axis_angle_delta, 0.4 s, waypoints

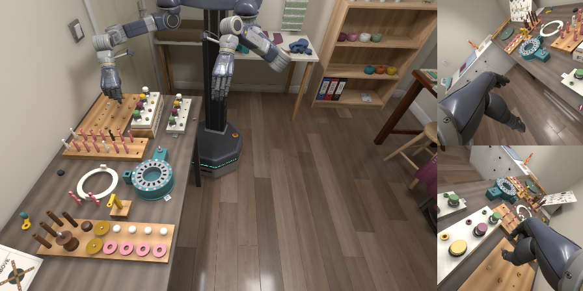R 623 -241 1005, 0 1 -100, 87 49 0, 13, tips 15 27 125, 15 67 125, 6 43 74, -10 40 66, -22 39 59. L 559 204 1097, 0 0 -100, -100 0 0, 96, tips 15 12 123, 21 -106 124, 4 -106 125, -13 -107 122, -28 -104 102. Base. Camera 1361 421 1629, -67 -18 -72, -27 96 1

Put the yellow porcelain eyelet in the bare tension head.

right position: 5.2 -12.6 -3.2; rotation: -0.03 -0.02 -1.00 10.7; gripper: 1.3; thumb: 0.0 -0.1 0.0; index: 0.0 0.0 0.0; middle: 0.0 0.0 0.0; ring: 0.0 0.0 0.0; little: 0.0 0.0 0.0
left position: 0.0 0.0 0.0
base: 0.0 0.0 0.0
